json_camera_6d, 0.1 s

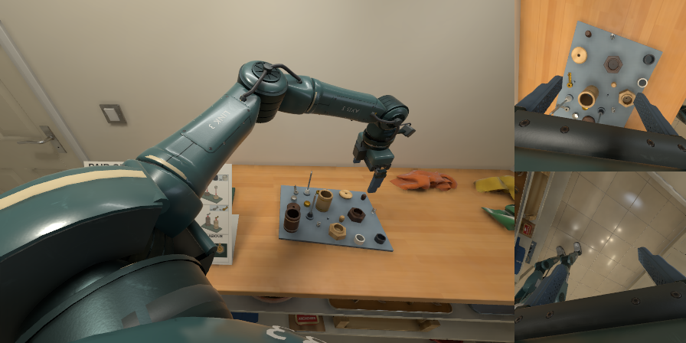R 636 292 -79, 0 80 60, 68 44 -58, 110. L 328 6 574, 17 66 73, 0 74 -67, 110. Base. Head 47 37. Camera 1440, 0 -80 -60
{"right": {"position": [0.636, 0.292, -0.079], "rotation": [0.730, -0.411, 0.546, 0.683, 0.439, -0.584], "gripper": 0.110}, "left": {"position": [0.328, 0.006, 0.574], "rotation": [0.986, -0.111, -0.128, -0.004, 0.739, -0.673], "gripper": 0.110}, "base": [0.000, 0.000, 0.000], "head": [0.819, 0.645]}

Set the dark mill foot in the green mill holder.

{"right": {"position": [0.636, 0.293, -0.079], "rotation": [0.730, -0.411, 0.546, 0.683, 0.439, -0.583], "gripper": 0.110}, "left": {"position": [0.340, 0.026, 0.594], "rotation": [0.949, -0.314, 0.025, 0.248, 0.696, -0.674], "gripper": 0.110}, "base": [0.000, 0.000, 0.000], "head": [0.817, 0.645]}
